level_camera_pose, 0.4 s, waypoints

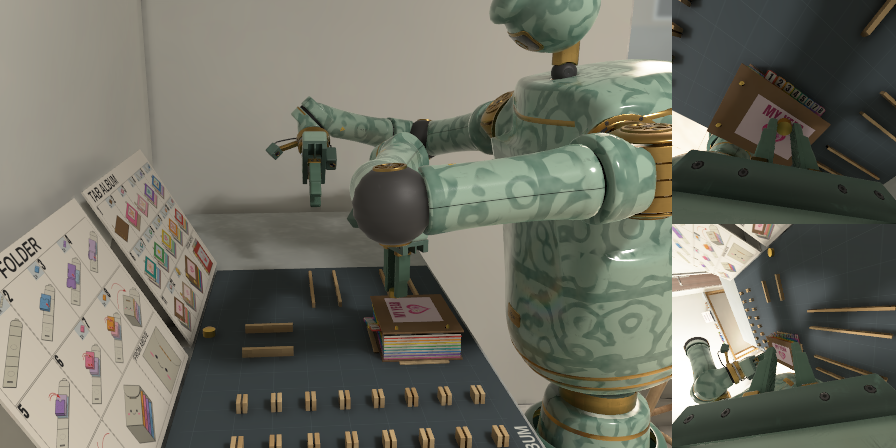R -39 289 1258, 5 64 -77, -5 77 63, 22. L 99 388 1025, 0 100 2, -44 -1 90, 20. Base. Camera 1266, 0 26 96, 100 0 0
R490572564505564423495577563022 L525597506500600502456499590020 B500500500

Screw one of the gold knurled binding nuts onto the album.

L520599485500600501450500587012
